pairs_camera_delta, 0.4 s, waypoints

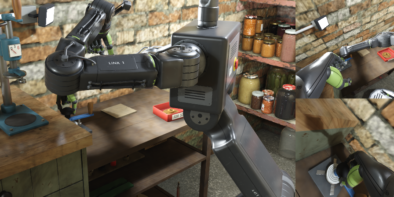R -348 53 1604, 0 93 37, -90 -16 41, 28, tips 12 19 124, 16 78 125, 7 45 63, -10 43 56, -22 42 51. L -144 -148 1307, 24 80 54, 61 31 -73, 25, tips 15 -19 124, 15 -75 125, 6 -44 74, -10 -40 66, -21 -39 60. Base. Camera 750, 1 -93 -37

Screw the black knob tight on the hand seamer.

R: position x=-1 y=-1 z=-2 rotation rx=+0.1 ry=+10.2 rz=+4.0 grip=-15 thumb thumb_x=+13 thumb_y=+43 thumb_z=-17 index index_x=+6 index_y=-47 index_z=-20 middle middle_x=+0 middle_y=-1 middle_z=+1 ring ring_x=+0 ring_y=-1 ring_z=+0 little little_x=+1 little_y=-1 little_z=+0 | L: position x=+0 y=+0 z=-1 grip=+1 thumb thumb_x=+0 thumb_y=+0 thumb_z=+0 index index_x=+0 index_y=+0 index_z=+0 middle middle_x=-1 middle_y=+0 middle_z=+0 ring ring_x=+0 ring_y=+0 ring_z=+0 little little_x=+0 little_y=+0 little_z=+0 | base forward=+0 left=+0 turn_left=+0.0
